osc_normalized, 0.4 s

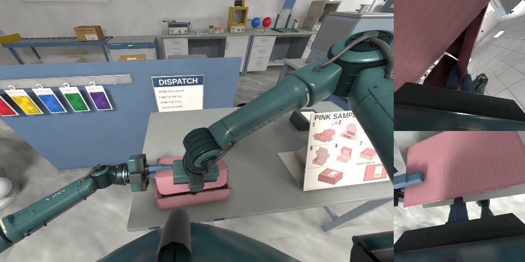R 335 -17 939, 16 11 -98, 2 -99 -11, 0. L 398 56 935, 2 -100 -2, 53 -1 85, 9. Base. Head -6 42. Camera 112 -9 1360, 74 -8 -67, -11 -99 0

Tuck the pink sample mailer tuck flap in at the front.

[-0.034, -0.001, -0.149, -0.003, 0.001, 0.004, 1.00, -0.055, -0.001, -0.122, 0.007, -0.325, 0.003, 1.00, 0.000, 0.000, 0.000, 0.000, 0.000]
